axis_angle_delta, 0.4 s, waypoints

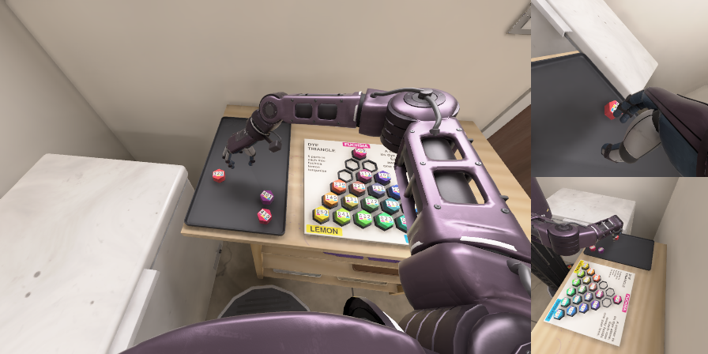R 499 34 928, -1 0 -100, 2 100 0, 40, tips 12 13 104, 20 65 105, 5 66 106, -8 34 56, -18 33 50. Base. Camera 124 -8 1386, 57 -4 -82, -8 -100 0

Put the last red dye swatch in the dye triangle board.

position: 0.8 7.4 -2.0; rotation: -0.05 -0.07 1.00 2.2; gripper: 4.1; thumb: 0.0 0.0 0.0; index: 0.0 0.0 0.0; middle: 0.0 0.0 0.0; ring: 0.0 0.0 -0.1; little: 0.0 -0.1 -0.1
base: 0.0 0.0 0.0
